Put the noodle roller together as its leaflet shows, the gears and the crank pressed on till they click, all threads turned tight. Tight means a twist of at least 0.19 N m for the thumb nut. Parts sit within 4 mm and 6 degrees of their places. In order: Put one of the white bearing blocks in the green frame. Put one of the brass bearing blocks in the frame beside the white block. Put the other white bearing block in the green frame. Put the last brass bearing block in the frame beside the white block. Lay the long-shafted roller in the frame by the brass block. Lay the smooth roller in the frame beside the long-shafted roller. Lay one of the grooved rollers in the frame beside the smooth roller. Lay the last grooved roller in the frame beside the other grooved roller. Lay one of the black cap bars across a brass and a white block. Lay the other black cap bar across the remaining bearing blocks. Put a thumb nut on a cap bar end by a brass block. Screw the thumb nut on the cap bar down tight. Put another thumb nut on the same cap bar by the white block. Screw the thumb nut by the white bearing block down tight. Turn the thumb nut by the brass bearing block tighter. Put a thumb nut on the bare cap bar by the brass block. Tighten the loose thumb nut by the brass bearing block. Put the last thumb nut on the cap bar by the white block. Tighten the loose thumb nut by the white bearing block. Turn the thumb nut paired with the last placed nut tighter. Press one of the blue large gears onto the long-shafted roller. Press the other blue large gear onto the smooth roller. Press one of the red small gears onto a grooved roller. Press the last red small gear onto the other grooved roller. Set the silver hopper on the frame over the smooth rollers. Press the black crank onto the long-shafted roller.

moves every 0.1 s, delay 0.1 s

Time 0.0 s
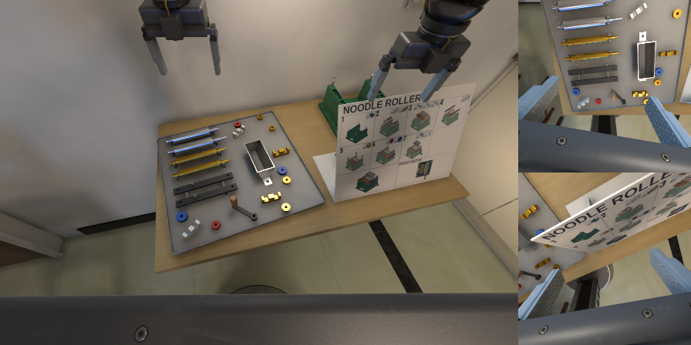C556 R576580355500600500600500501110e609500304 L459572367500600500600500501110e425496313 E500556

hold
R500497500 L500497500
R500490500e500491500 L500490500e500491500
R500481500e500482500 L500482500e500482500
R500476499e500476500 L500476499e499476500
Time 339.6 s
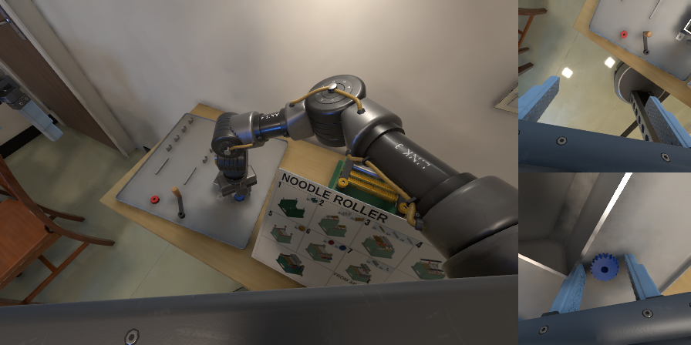C556 R482668337500600500591500542051e534569330 L393573319500600500599500489110e362498266 E497556

R500500500500500500460
R500500500500500500460
R501500500500500500460
hold
R500500500500500500463
hold
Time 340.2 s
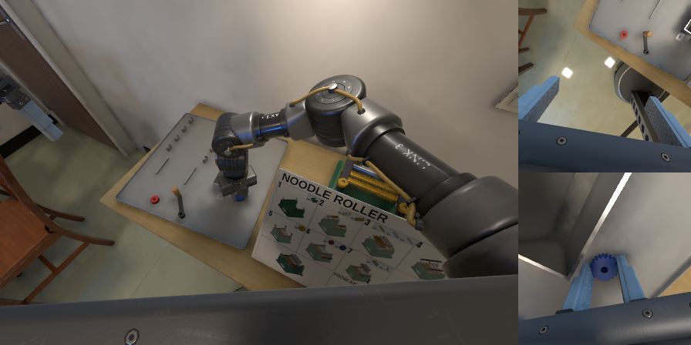C556 R482668337500600500591500542030e534569330 L393573319500600500599500489110e362498266 E497556

hold
hold
R500490500
R501479500500500501500
R505463501501501502500
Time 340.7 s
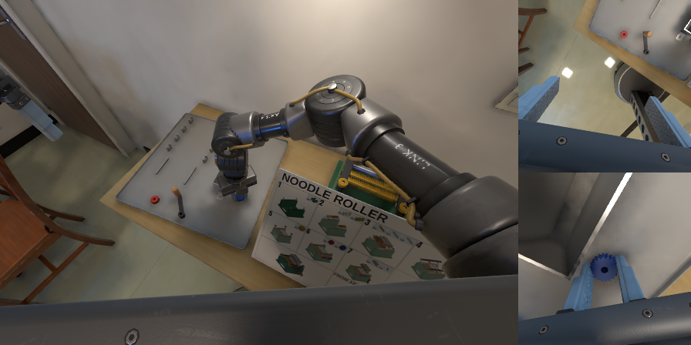C556 R482667337500600500591500542029e534569330 L393574319500600500599500489110e362498266 E497556

R510452501501502504500e525467512
R515442502501503506500e537460512
R520438502501504507500e544459511
R522435503501504508500e549460507
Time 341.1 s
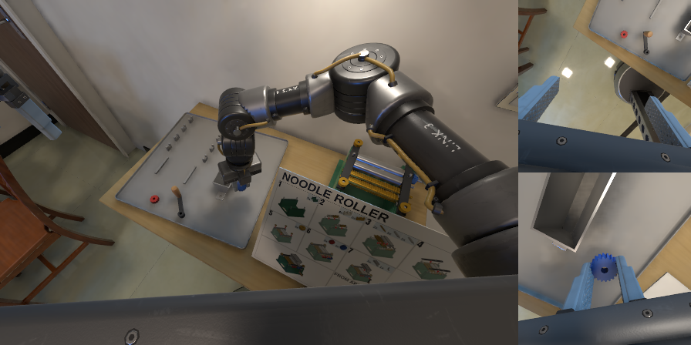C556 R485648338495600502592504540029e544556334 L393573319500600500599500489110e362498266 E497556

R522436503501504509500e550462503
R521436503501504509500e546461498
R521435503502504509500
R522436502501504509500e547473492
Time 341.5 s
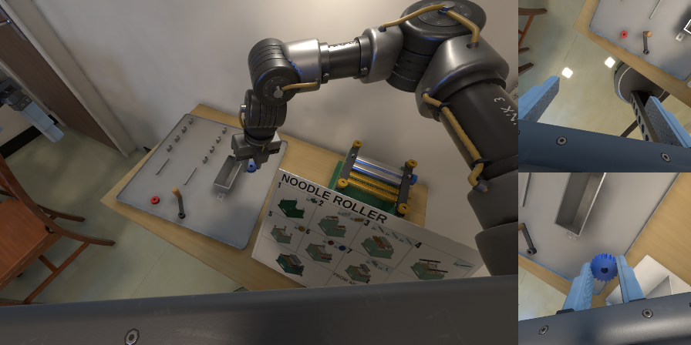C556 R493624339483598505593514534029e564541336 L393574319500600500599500489110e362498266 E497556

R524437503501504510500e550499494
R531449505501505513500e557524493
R537465506502506514500e562529489
R535481506501506513500e558518484
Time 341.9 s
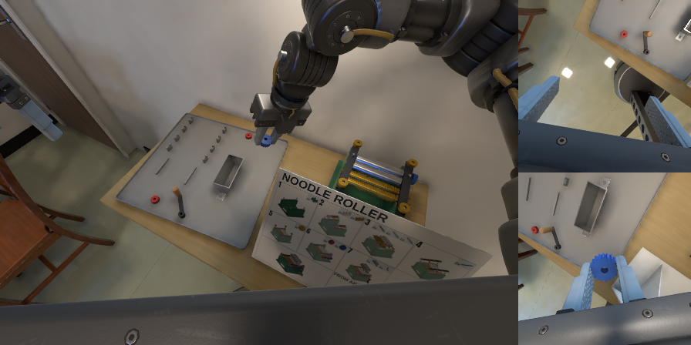C556 R503599341469595509592527530029e584538334 L394573319500600500599500489110e362498266 E497556

R528491504501505511500e551505481
R524498503501504510500e547503479
R526502503501504511500e550512475
R535511505500505515500
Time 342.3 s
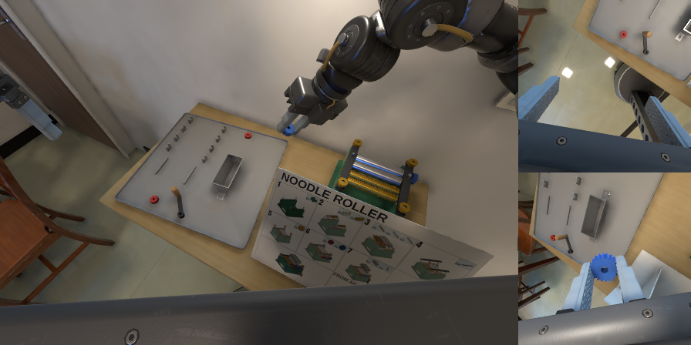C556 R515593342455588514588541524029e605542326 L393573319500600500599500489110e362498266 E497556

R543522506500507519500
R547534507500507520500
R545543506500506519500
R538544505500505517500
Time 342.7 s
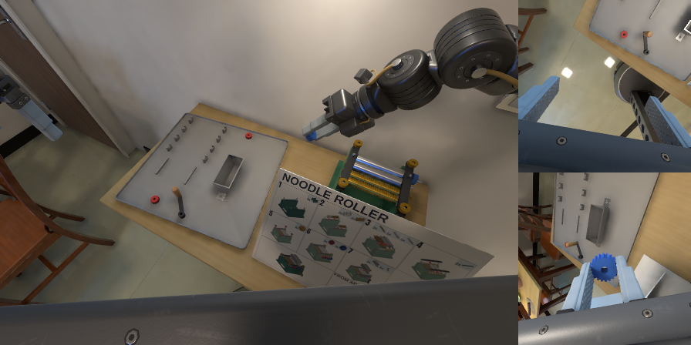C556 R531601345437576518578561517029e630557309 L393573319500600500599500489110e362498266 E497556

R533541504500505515500
R524531503500503511500
R517521502500502507500
R508511502500501504500
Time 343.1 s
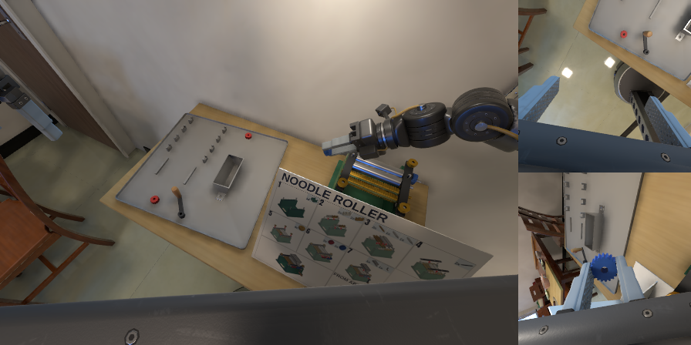C556 R544617347424561522564576512029e643570290 L393573319500600500599500489110e362498266 E497556

R503504501
hold
hold
hold
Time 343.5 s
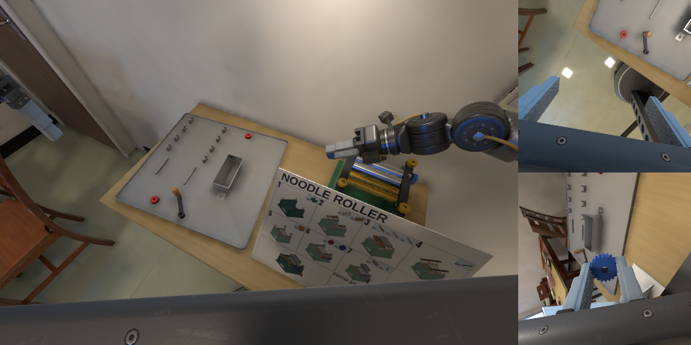C556 R546620347422558522562578511029e644571287 L393573319500600500599500489110e362498266 E497556

hold
R499500500
hold
hold
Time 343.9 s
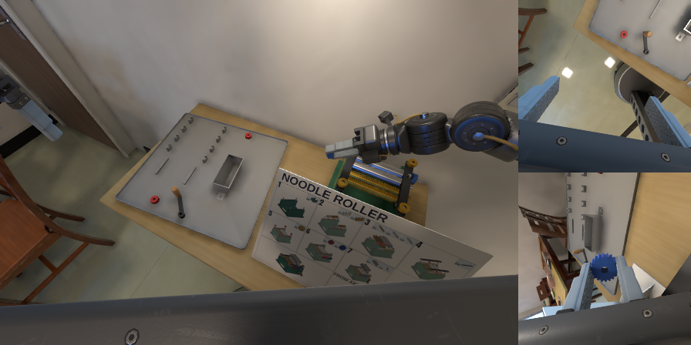C556 R546620347422558522562578512029e644571287 L393573319500600500599500489110e362498266 E497556

hold
B500500495
B500500481
B500500463
R503500500 L502499501 B500500448
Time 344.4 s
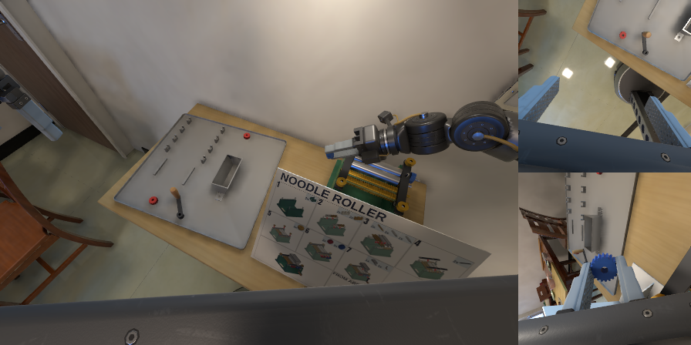C556 R546620347422559522562578512029e645571288 L394573319500600500599500489110e363498266 E497556

L504499501 B500500445
R502500499 B500500449
B500500464
L497500499 B500500482
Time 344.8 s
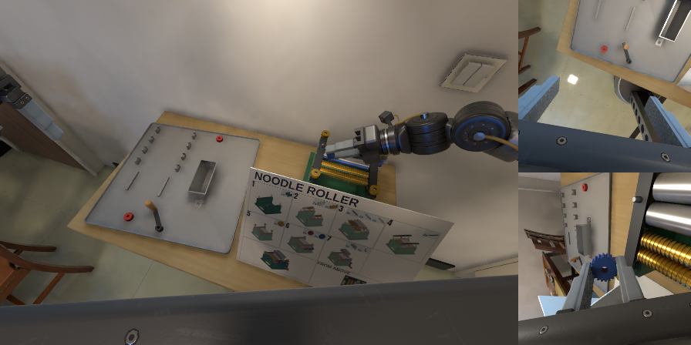C556 R546620347422558522562578511029e644571287 L394573319500600500599500489110e362498266 E497556

R496499500 L496501499
L496501499
hold
hold
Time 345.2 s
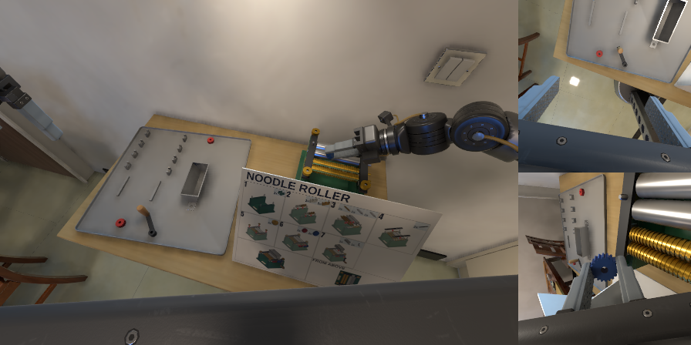C556 R546620347422559522562578512029e645571288 L394573319500600500599500489110e362498266 E497556

hold
hold
hold
hold
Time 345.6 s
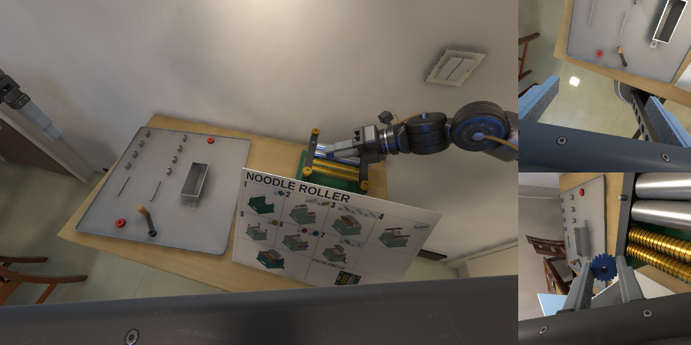C556 R546620347422558522562578512029e644571287 L393573319500600500599500489110e362498266 E497556

R508499501500501503500
R520498502499502508500
R535497504499503514500
R547496505498504519500
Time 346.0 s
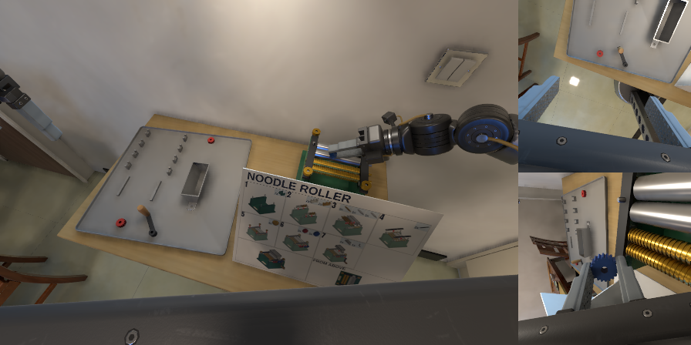C556 R550619347420555523558581510029e646571284 L393574319500600500599500489110e362498266 E497556

R557496506498504523500
R562496507497504526500
R561503508497503526500
R557513507498502524500
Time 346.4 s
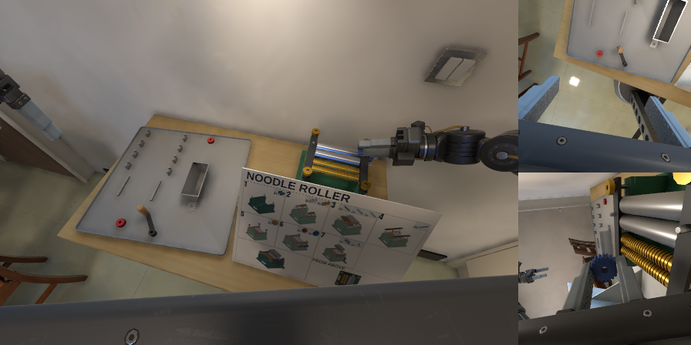C556 R570618350408530526532594505029e651570272 L393573319500600500599500489110e362498266 E497556

R545530505498502519500
R534545503498501514500
R521547502499501509500
R512541501499500506500
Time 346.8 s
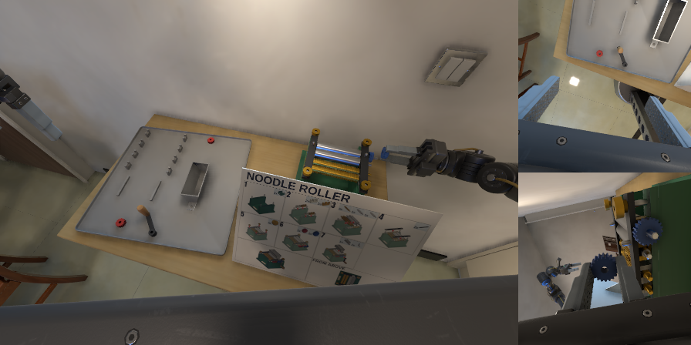C556 R590628352404506527506600501029e648583272 L393573319500600500599500489110e362498266 E497556

R503528502499500504500
R496515503
R495506502
hold
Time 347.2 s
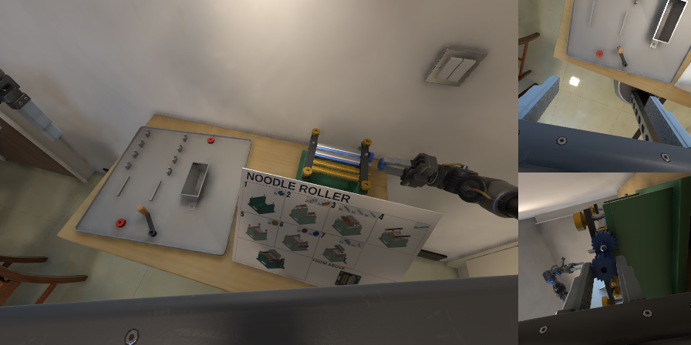C556 R593640353404500527500600500029e641593276 L393573319500600500599500489110e362498266 E497556

hold
hold
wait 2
R498500500
R496500498
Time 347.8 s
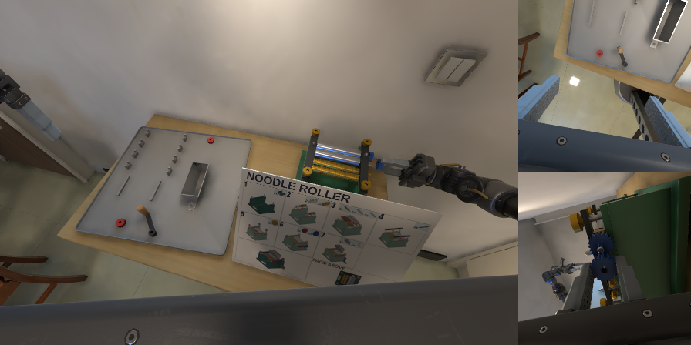C556 R592640353404500527500600500029e641593276 L393573319500600500599500489110e362498266 E497556

R495500497
R495500496
R495500496
R495500497500501500500
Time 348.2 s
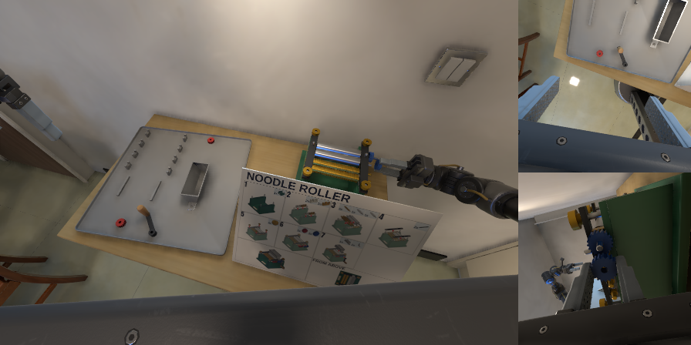C556 R590641352404500527500600500029e641593275 L393573319500600500599500489110e362498266 E497556

R495500497
R495500497
R495500498
R496499500
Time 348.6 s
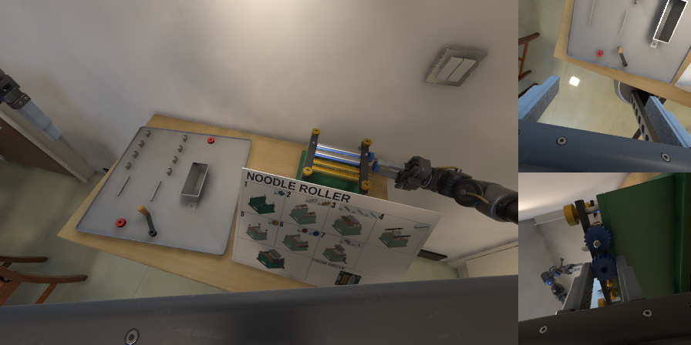C556 R588641351404500528500600500029e642593274 L393573319500600500599500489110e362498266 E497556

R496499501
hold
R498500501
R498500501
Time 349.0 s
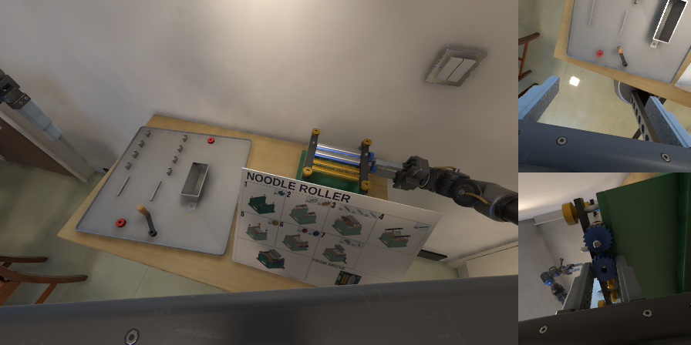C556 R587640351404500528500600500029e642593274 L393573319500600500599500489110e362498266 E497556

R496500501
R495500501
R495500502
R495500502
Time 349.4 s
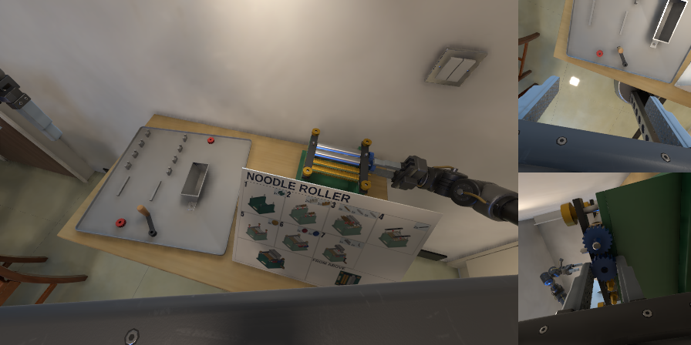C556 R585641352404500528500600500029e642594274 L393573319500600500599500489110e362498266 E497556

R496500501
hold
hold
hold
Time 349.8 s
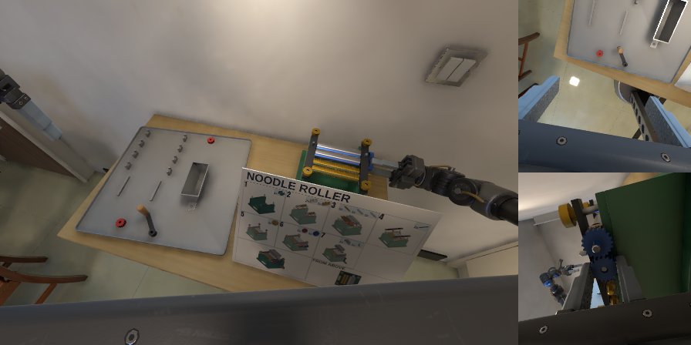C556 R584640352404500528500600500029e641594274 L393573319500600500599500489110e362498266 E497556

hold
hold
R501500499
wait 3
R499500500
R497500501
R496500501
R495500501
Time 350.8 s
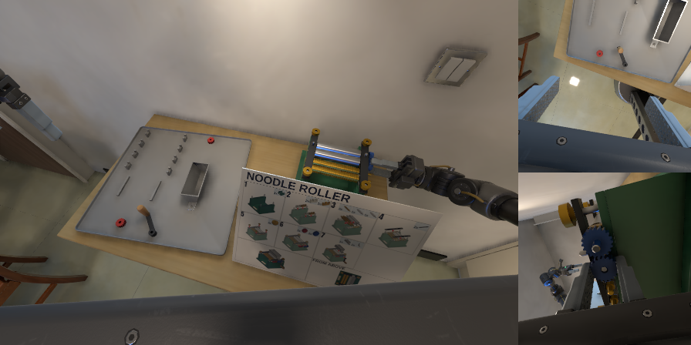C556 R584641352404500528500600500029e641594275 L393573319500600500599500489110e362498266 E497556

R495500502
R493500502
R491500502
R490500502
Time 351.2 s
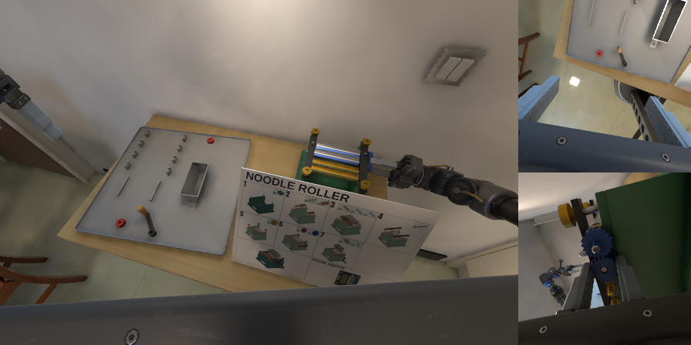C556 R583641353404500528500600500029e641594275 L393573319500600500599500489110e361498266 E497556

R489500503
L497501500
hold
hold
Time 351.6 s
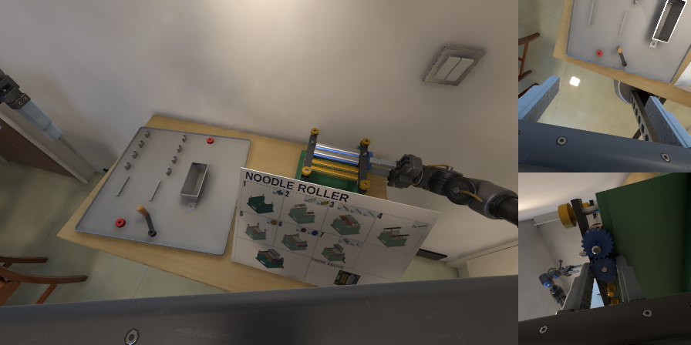C556 R582640353404500528500600500029e640594275 L393573319500600500599500489110e361498266 E497556

hold
R492501502
R495501501 L498502502
R499501500
R501501499 L498501502
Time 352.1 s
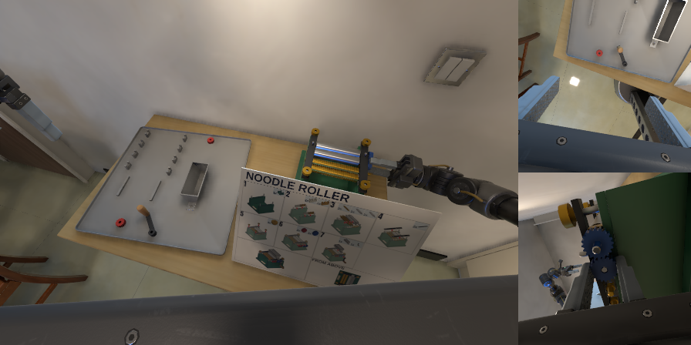C556 R583640353404500528500600500029e641594275 L393573319500600500599500489110e362498266 E497556

R503501499
R504501498
hold
L502500500
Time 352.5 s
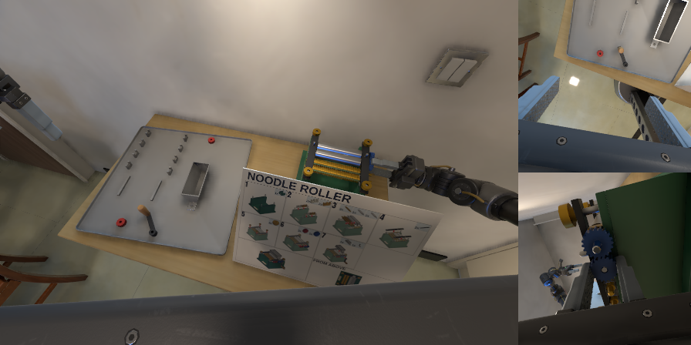C556 R584640352404500529500600500029e642594274 L393573319500600500599500489110e362498266 E497556

R503501499
hold
hold
R501500500 L501499500 B500500500
hold
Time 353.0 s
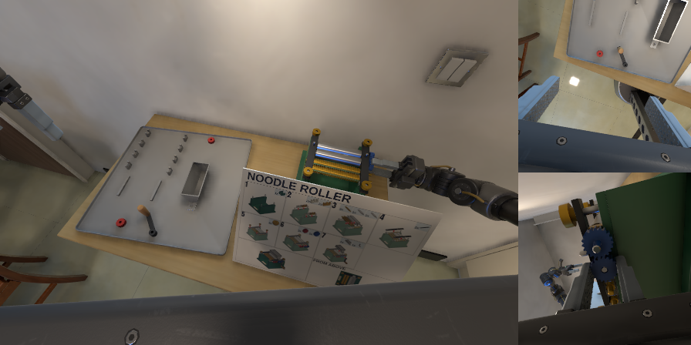C556 R584640352404500528500600500029e642594274 L394574319500600500599500489110e363498266 E497556

hold
hold
R500500500
hold
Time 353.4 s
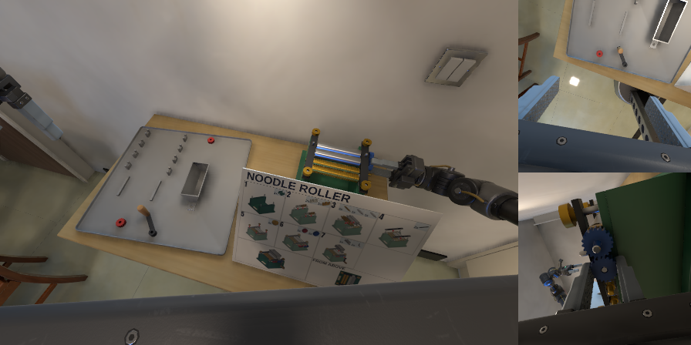C556 R584640352404500528500600500029e642594274 L394573319500600500599500489110e362498266 E497556

hold
hold
R500500500500500500514
hold
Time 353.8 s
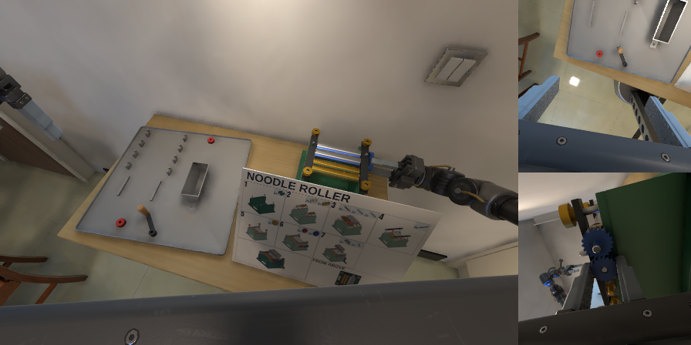C556 R584640352404500528500600500029e641594274 L394573319500600500599500489110e362498266 E497556

hold
hold
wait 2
R509500497
R517498494
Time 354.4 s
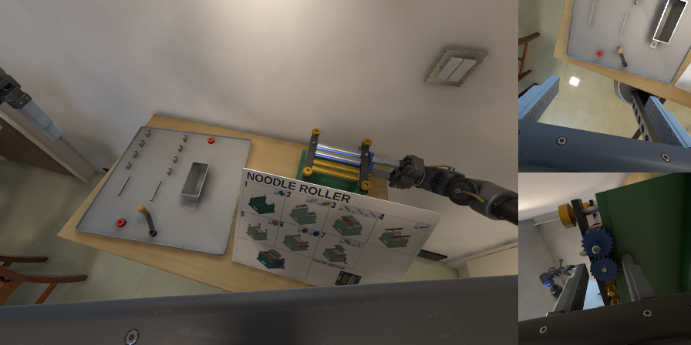C556 R584640352404500528500600500043e641594274 L394573319500600500599500489110e362498266 E497556

R518489494
R513478496
R506463497
R500452498
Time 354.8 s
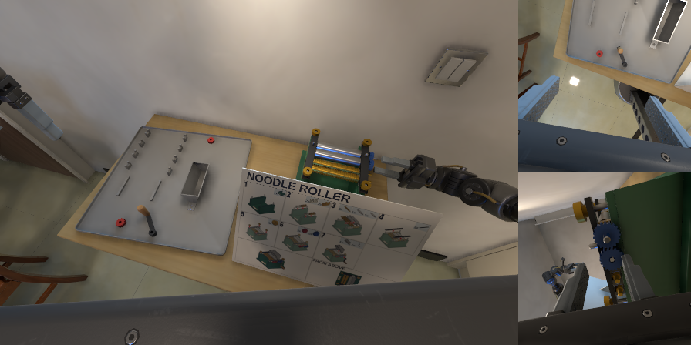C556 R590636351404500529500600500043e644591272 L393573319500600500599500489110e362498266 E497556

R493448497498500497500
R485452494496500493500
R471466488493500486500
R460482484490500481503
